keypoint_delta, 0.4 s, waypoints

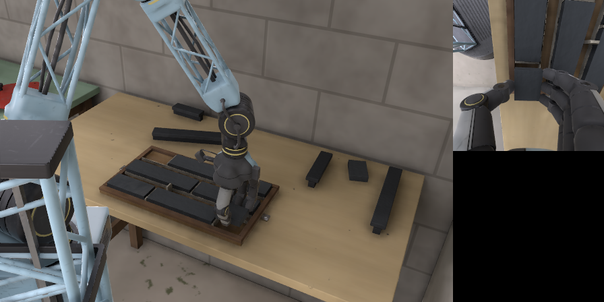R 35 764 910, 1 100 4, 45 -4 89, 49, tips 0 -38 176, 30 35 178, 0 34 178, -30 34 178. Base. Camera 836, 1 54 84, 100 -2 0

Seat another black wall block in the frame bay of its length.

R497512499506500512492501486t500525493i500488498m500486497r500487497
